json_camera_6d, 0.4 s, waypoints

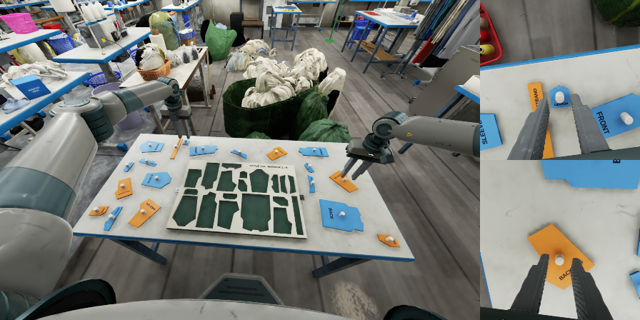R 459 64 704, 0 66 75, -95 -23 20, 32. L -291 -127 873, 0 66 75, 100 5 -5, 32. Base. Head 4 49. Camera 626, 0 -66 -75
{"right": {"position": [0.459, 0.064, 0.704], "rotation": [-0.309, 0.714, -0.628, -0.951, -0.232, 0.205], "gripper": 0.032}, "left": {"position": [-0.291, -0.127, 0.873], "rotation": [0.065, -0.750, 0.658, 0.998, 0.046, -0.046], "gripper": 0.032}, "base": [0.000, 0.000, 0.000], "head": [0.067, 0.850]}

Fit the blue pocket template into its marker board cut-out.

{"right": {"position": [0.459, 0.064, 0.704], "rotation": [-0.309, 0.715, -0.627, -0.951, -0.232, 0.205], "gripper": 0.032}, "left": {"position": [-0.292, -0.107, 0.895], "rotation": [0.065, -0.755, 0.652, 0.998, 0.047, -0.046], "gripper": 0.032}, "base": [0.000, 0.000, 0.000], "head": [0.065, 0.850]}
